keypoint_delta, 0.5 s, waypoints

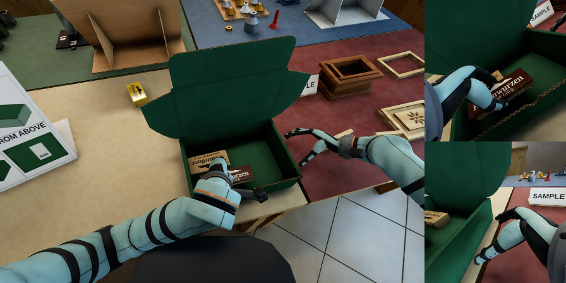R 245 507 286, -75 64 -16, -21 0 98, 81, tips 13 -10 103, 17 89 104, 3 90 105. L 37 486 189, 28 96 8, 26 0 -97, 36, tips 13 -15 104, 18 -63 106, 3 -64 105. Base. Head 1 50. Camera 557, 0 85 53, 100 0 0

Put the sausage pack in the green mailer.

R500500500t500500500i500500500m500499500 L500512501496500512504501484t502475493i500518495m500508498 E499500
